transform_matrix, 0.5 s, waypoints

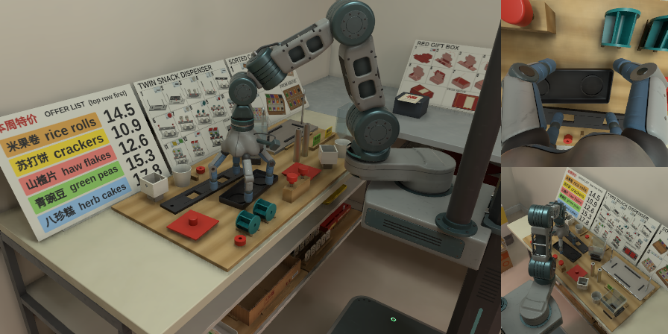R 456 298 61, 0 0 -100, 65 76 0, 133, tips 0 -76 157, 76 0 157, 0 76 157, -76 0 157. Base. Camera -133 1082 607, 52 -72 -45, -81 -59 2
matrix: -0.761 0.649 -0.004 0.456 0.649 0.761 0.000 0.298 0.003 -0.003 -1.000 0.061; gripper: 0.133; thumb: 0.000 -0.076 0.157; index: 0.076 0.000 0.157; middle: 0.000 0.076 0.157; ring: -0.076 0.000 0.157
base: 0.000 0.000 0.000

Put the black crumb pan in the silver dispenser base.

matrix: -0.761 0.649 -0.004 0.456 0.649 0.761 0.000 0.298 0.003 -0.003 -1.000 0.035; gripper: 0.132
